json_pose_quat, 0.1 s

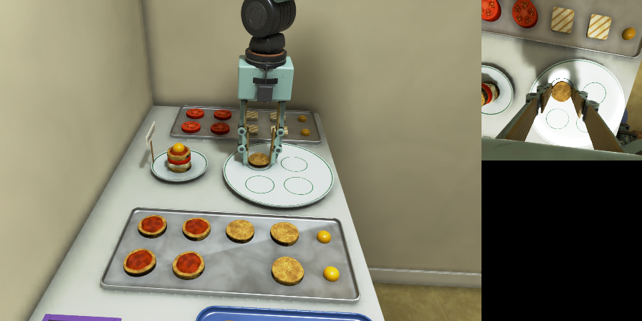R 590 -433 35, 0 0 -100, -100 -3 0, 54. Camera 621 340 521, 2 -83 -55, -100 -4 3
{"arm": {"position": [0.590, -0.433, 0.035], "rotation": [0.002, 0.716, -0.698, 0.000], "gripper": 0.054}}

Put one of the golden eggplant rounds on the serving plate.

{"arm": {"position": [0.590, -0.433, 0.032], "gripper": 0.072}}
